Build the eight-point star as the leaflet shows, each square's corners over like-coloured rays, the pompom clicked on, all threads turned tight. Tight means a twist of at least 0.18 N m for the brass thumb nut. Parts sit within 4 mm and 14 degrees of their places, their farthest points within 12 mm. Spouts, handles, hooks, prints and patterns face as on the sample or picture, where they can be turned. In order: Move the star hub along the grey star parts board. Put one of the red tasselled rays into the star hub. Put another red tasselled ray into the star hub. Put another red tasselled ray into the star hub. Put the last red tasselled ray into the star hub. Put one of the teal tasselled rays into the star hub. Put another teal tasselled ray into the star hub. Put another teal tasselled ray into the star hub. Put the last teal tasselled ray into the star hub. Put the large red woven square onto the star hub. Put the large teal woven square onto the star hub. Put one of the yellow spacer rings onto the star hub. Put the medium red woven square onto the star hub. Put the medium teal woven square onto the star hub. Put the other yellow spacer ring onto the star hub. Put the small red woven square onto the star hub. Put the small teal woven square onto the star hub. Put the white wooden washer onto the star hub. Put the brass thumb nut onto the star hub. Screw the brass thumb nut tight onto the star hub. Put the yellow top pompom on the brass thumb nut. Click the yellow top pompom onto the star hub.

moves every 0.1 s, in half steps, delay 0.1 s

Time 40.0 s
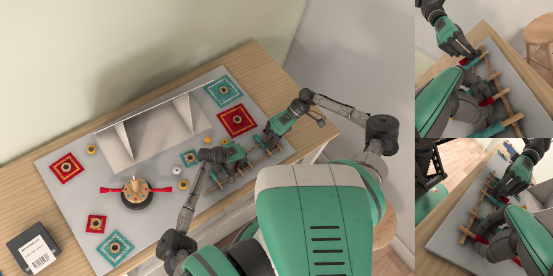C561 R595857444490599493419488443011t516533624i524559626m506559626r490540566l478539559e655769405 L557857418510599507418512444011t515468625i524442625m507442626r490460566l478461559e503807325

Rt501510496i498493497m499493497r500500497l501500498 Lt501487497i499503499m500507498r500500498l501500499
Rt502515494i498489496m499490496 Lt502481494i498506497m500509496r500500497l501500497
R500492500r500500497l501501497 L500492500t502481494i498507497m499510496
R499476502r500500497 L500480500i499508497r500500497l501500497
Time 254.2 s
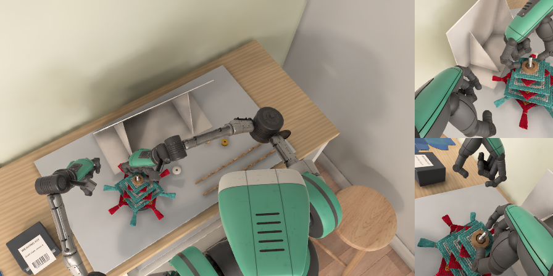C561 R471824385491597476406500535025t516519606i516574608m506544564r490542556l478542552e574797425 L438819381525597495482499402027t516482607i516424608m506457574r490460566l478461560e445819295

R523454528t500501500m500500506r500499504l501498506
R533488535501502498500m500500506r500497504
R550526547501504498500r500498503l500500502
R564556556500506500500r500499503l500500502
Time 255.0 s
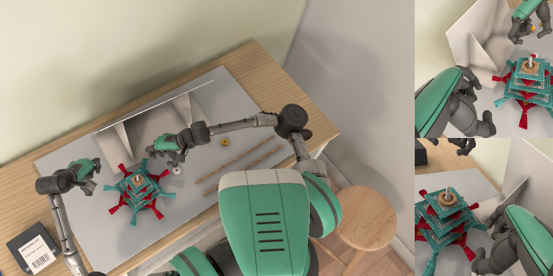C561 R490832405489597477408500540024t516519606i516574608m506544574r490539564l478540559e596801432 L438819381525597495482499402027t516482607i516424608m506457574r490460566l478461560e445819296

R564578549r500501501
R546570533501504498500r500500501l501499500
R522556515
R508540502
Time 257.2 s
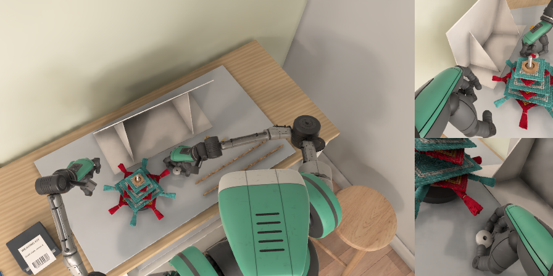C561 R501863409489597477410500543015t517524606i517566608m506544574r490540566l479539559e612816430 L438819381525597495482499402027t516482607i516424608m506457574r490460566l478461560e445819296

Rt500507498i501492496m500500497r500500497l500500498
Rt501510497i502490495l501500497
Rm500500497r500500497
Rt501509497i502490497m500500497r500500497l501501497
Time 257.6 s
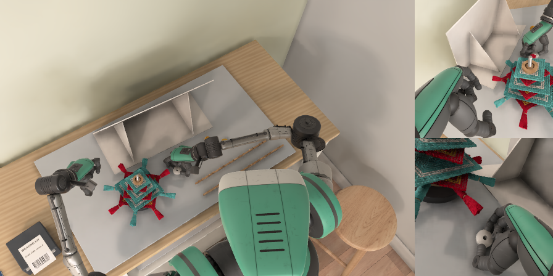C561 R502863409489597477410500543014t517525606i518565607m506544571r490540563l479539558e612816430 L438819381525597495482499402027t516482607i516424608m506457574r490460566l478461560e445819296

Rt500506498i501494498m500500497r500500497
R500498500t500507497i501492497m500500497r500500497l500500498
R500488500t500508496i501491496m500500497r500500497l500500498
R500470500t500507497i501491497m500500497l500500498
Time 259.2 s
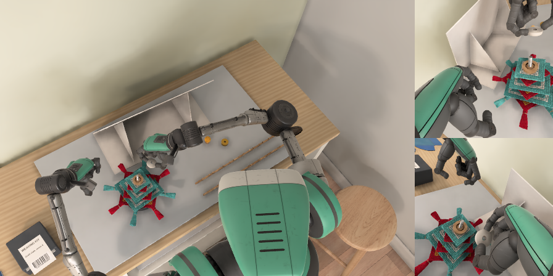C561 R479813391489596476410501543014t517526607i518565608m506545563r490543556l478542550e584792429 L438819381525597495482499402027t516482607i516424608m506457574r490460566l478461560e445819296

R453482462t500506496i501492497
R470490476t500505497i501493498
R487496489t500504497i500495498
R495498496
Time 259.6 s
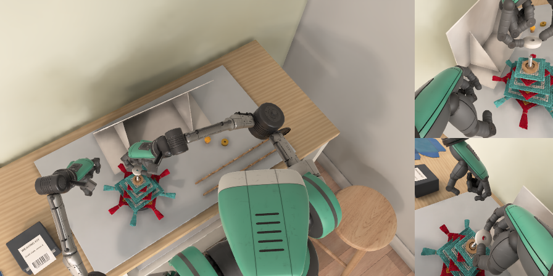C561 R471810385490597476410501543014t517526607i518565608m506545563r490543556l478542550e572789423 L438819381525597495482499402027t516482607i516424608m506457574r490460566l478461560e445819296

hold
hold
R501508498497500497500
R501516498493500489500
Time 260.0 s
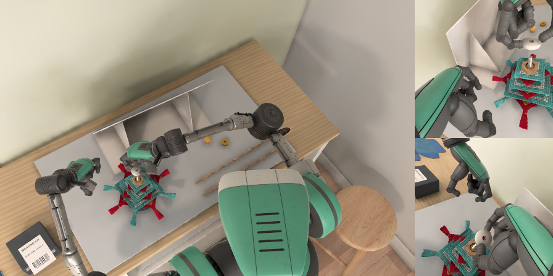C561 R470810384489596476410500543014t517526607i517565608m506545563r490543556l478542550e571789423 L438819381525597495482499402027t516482607i516424608m506457574r490460566l478461560e445819296

R500524500490500484500
R500526500489500482500
R500526500489500482500
R501522498492500485500
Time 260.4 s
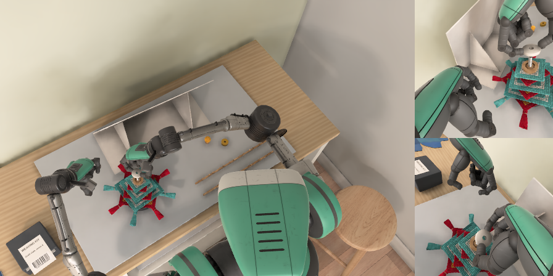C561 R470815384500595469410513542014t517526607i517565608m506545563r490543556l478542550e569790422 L438819381525597495482499402027t516482607i516424608m506457574r490460566l478461560e445819296

R501512498495500490500
hold
hold
hold
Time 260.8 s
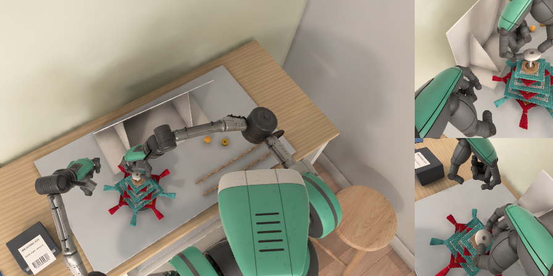C561 R471817384505594466411520542014t517526607i517565608m506545563r490543556l478542550e566791421 L438819381525597495482499402027t516482607i516424608m506457574r490460566l478461560e445819296

hold
R500504500
R499508502
R499510502
R499510502
R500510500
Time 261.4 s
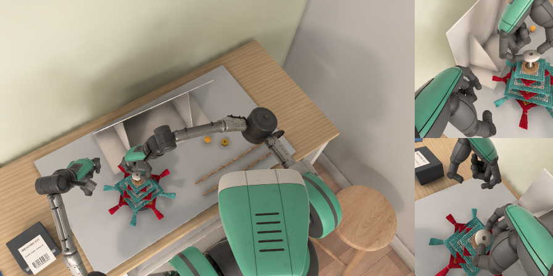C561 R470818384505594466411520542014t517526607i517565608m506545563r490543556l478542550e566792421 L438819381525597495482499402027t516482607i516424608m506457574r490460566l478461560e445819296

R500508500
hold
hold
hold
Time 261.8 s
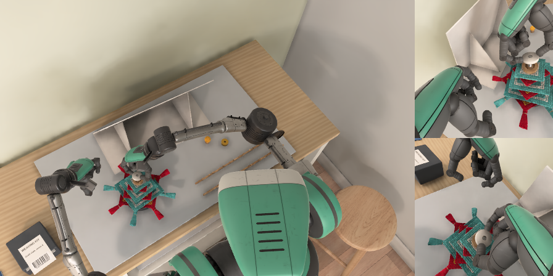C561 R470820384505594466411520542014t517526607i517565608m506545563r490543556l478542550e567793421 L438819381525597495482499402027t516482607i516424608m506457574r490460566l478461560e445819296

R503510499e502496501
R503520499503500499500
R503526499
R500528500
R500522500
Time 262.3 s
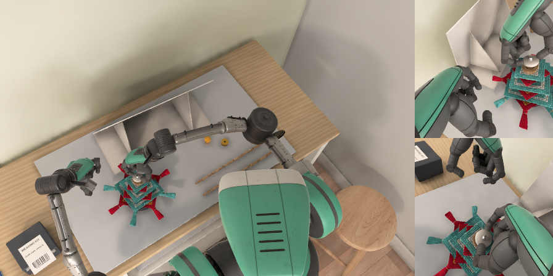C561 R471823384506594467411520542014t517526607i517566608m506545563r490543556l478542550e567793421 L438819381525597495482499402027t516482607i516424608m506457574r490460566l478461560e445819296

R500514500
hold
Rt499505496i501494499
Rt499506496i501493499
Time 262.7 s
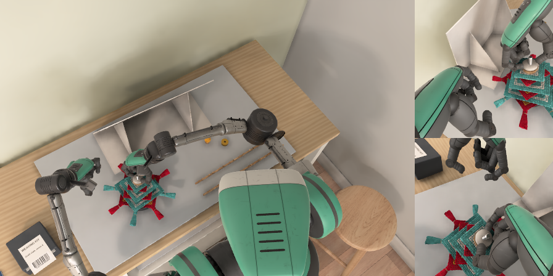C561 R470826384505594467411520542014t518526607i518565607m506545563r490543556l478542550e567795421 L438819381525597495482499402027t516482607i516424608m506457574r490460566l478461560e445819296

Rt499508496i501492499
Rt500506497i501494499
R502502501t500502499i500498500
R502500501t500499500i500501500
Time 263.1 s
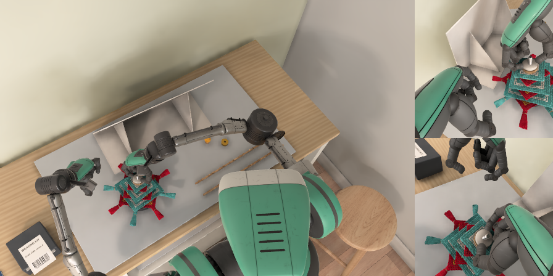C561 R470826384505594467411519542013t517526607i518565607m506545563r490543556l478542550e567795421 L439819381525597495482499402027t516482607i516424608m506457574r490460566l478461560e445819296

Rt500498500
R500496500498500499500t500498500i500502500
R501484504t500497500i500503500
R499468510t499495500i499507500m500500502r500499501l500499501
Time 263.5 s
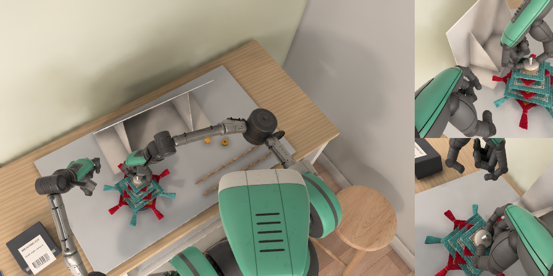C561 R470826384506594467411520542016t517525607i518567607m506545563r490543556l478542550e567795421 L438819381525597495482499402027t516482607i516424608m506457574r490460566l478461560e445819296

R500446521t499496499m500499506r500499502l501497503
R503436530502498501500t499499499i499502500m500500506r500498506l500499504
R523452539504492501500i500500501m500500506r500499504l501498504
R544482545505486504500t500501500m500500505l500499505
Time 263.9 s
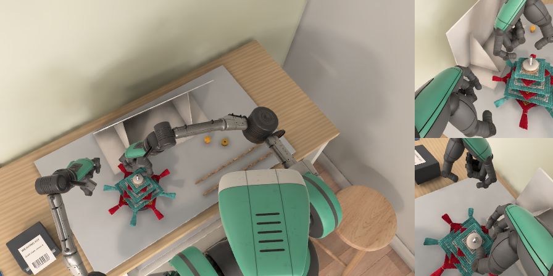C561 R471817388506594467411520541023t516520606i517573607m506544568r490541559l478540553e567791421 L438819381525597495482499402027t516482607i516424608m506457574r490460566l478461560e445819296

R572512556507478504500m500499504r500500502e577518541
R591532564509472505500i500500499l500501503e601530544
R604544568511468506500m500500502r500500502l501500502e615540540
R606544569510468507500m500500501r500500502e619542529
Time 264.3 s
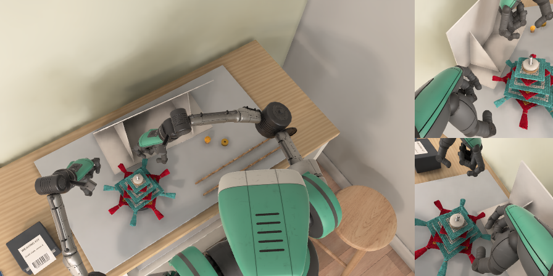C561 R484817399507596473406515530022t516521606i517572608m506543573r490541562l478539558e582794428 L438819381525597495482499402027t516482607i516424608m506457574r490460566l478461560e445819296

R606546569510468507500r500500502e620540519
R606544569511468506500r500500502e620534506
R606546571511468506500r500500502e616532497
R606544571511468506500e616524486
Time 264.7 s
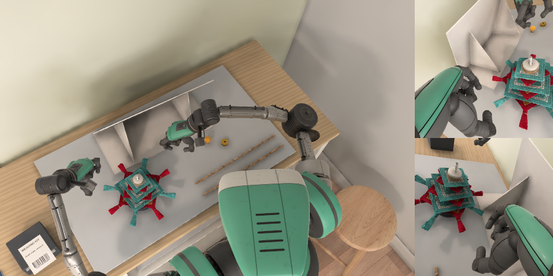C561 R502825412506598481401508511021t516521606i517572607m506543574r490541564l479539559e606802432 L438819381525597495482499402027t516482607i516424608m506457574r490460566l478461560e445819296

R608546570511466506500e610520478
R608544570511466506500e603512472
R608546570511468506500e594506467
R602546568511468506500
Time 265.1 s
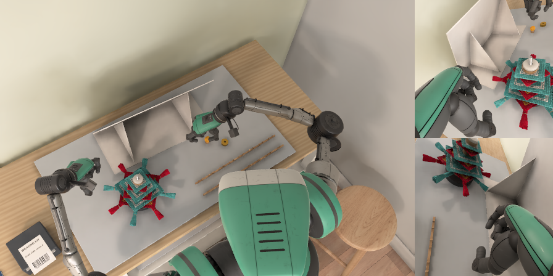C561 R527836428504600491401503486021t516521606i517572607m506543574r490541566l479539559e629806428 L438819381525597495482499402027t516482607i516424608m506457574r490460566l478461560e445819296

R587546557509472505500
R567552542507480504500
R538546525504488501500
R517536512502494501500
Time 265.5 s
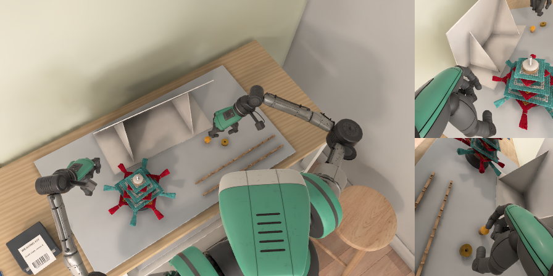C561 R544846440501600498405500469021t516521606i517572607m506543574r490541566l479539559e643807421 L439819381525597495482499402027t516482607i516424608m506457574r490460566l478461560e445819296

R503520503
hold
hold
hold
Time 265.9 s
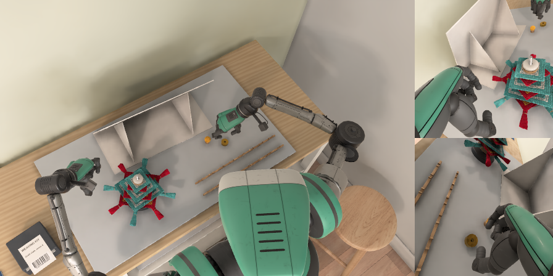C561 R547851442500600499406500466021t516521606i517572607m506543574r490541566l479539559e645807420 L438819381525597495482499402027t516482607i516424608m506457574r490460566l478461560e445819296

hold
R499510497
R499524496
R499540496502500501500
R501546496
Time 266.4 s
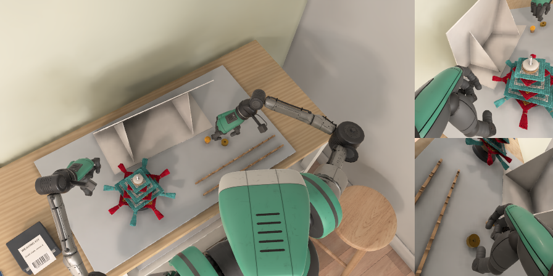C561 R546854441500600499406500466021t516521606i517572607m506543574r490541566l479539559e645808420 L438819381525597495482499402027t516482607i516424608m506457574r490460566l478461560e445819296

R501542498
R501530498t500503500i500498501
R501522498t501505500i501496501
R501516498i501495500
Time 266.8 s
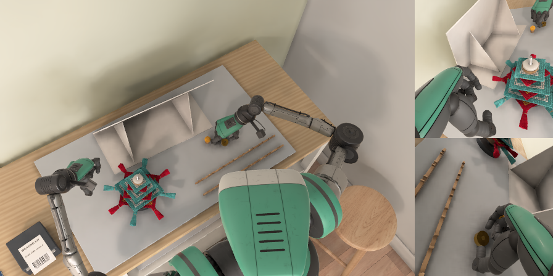C561 R546861441500600500406500467020t516523606i517571608m506543574r490541566l479539559e645810420 L438819381525597495482499402027t516482607i516424608m506457574r490460566l478461560e445819296

R500510500i501495500
Rt500502500i500495500
Rt499497500i500495500
Rt500501499i500497499m500500499r500500499
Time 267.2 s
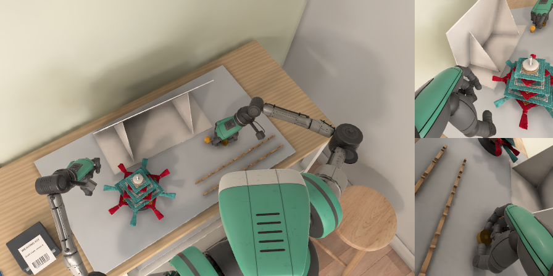C561 R546863441500600500406500467014t517526607i517566608m506543574r490541566l479539559e645811420 L438819381525597495482499402027t516482607i516424608m506457574r490460566l478461560e445819296

Rt501506498i501494497m500500497r500500497l500500498
Rt501511496i501492495l501500497
Rm500500497r500500497
Rt500511496i502489495m500500497r500500497l501501497
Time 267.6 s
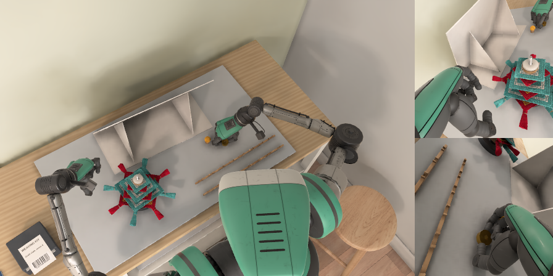C561 R546863441500600500406500467012t518527606i517565608m506543571r490541563l479539557e645811420 L438819381525597495482499402027t516482607i516424608m506457574r490460566l478461560e445819296

Ri502488495m500500497
Rt500507498i502491497m500500497r500500497l500500498
R500498500t499504499i501494498m500500497l500500498
R500484500m500500497r499500497l500500498
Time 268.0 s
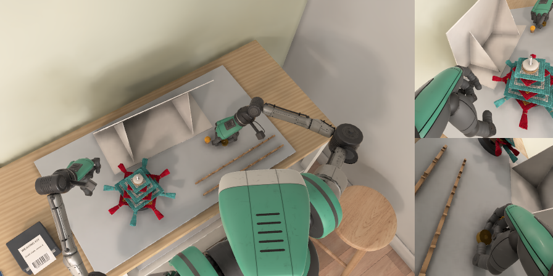C561 R546863441500600500406500467012t518527606i518565608m506543568r491540560l479539554e645811420 L438819381525597495482499402027t516482607i516424608m506457574r490460566l478461560e445819296

R499466497m500500497l500501498
R487442489500504500500i501493497m500500497r500501498
R469428478500510500500e488482511
R440426458502520501500t500505498i502492496m500501499r500501499l500501499e473486519
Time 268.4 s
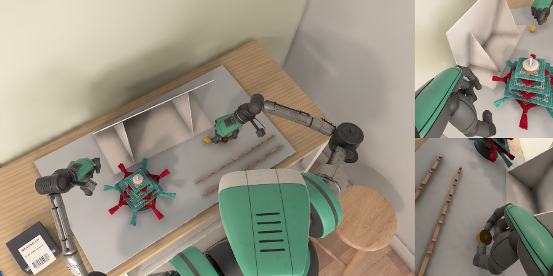C561 R545855440500600500405500468012t517527607i517565609m506544564r490541557l479540552e645809420 L439819381525597495482499402027t516482607i516424608m506457574r490460566l478461560e445819296

R416432440500526500500t500506497i502491495r499501499e454494527
R403438428500530500500t500507497i502490495e433500533
R399436426500534500500t500508497i502489495r500501499e418496535
R400438425499534502500t500510496i502488494r500501499e404492533
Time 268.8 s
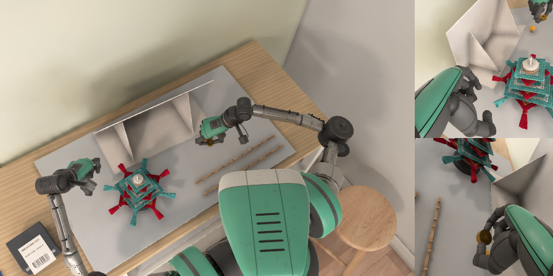C561 R528842427501600500401501486012t518527606i518565608m506544563r490542556l478541551e636808425 L438819381525597495482499402027t516482607i516424608m506457574r490460566l478461560e445819296

R398436424499534502500e390486530
R399438422501534503500e377478524
R398438424501534503500e368468513
R400438425499534502500e363460501
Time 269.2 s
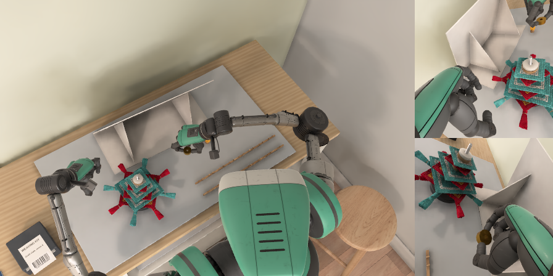C561 R508830412500600501400500509012t518527607i518565608m506544563r490543556l478541551e614805432 L438819381525597494482499402027t516482607i516424608m506457574r490460566l478461560e445819296

R401436423499534502500
R401438423500534500500
R401438423500532500500
R408452427499526502500
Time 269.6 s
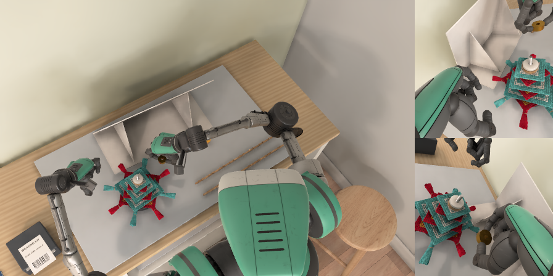C561 R487817397501600500405501533012t518527607i518565608m506544563r490543556l478541551e585796430 L438819381525597495482499402027t516482607i516424608m506457574r490460566l478461560e445819296

R419464437501518503500e408458446
R441478454
R462488469
R482498484
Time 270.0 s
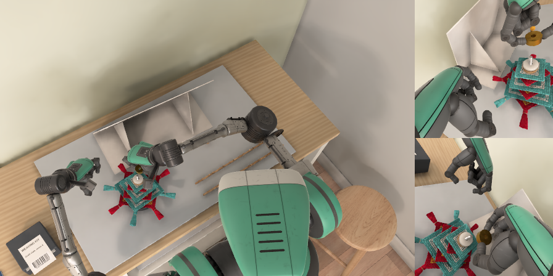C561 R472810386501600500410500543012t518527607i518565608m506544563r490543556l478541551e565787419 L438819381525597495482499402027t516482607i516424608m506457574r490460566l478461560e445819296

hold
hold
hold
hold
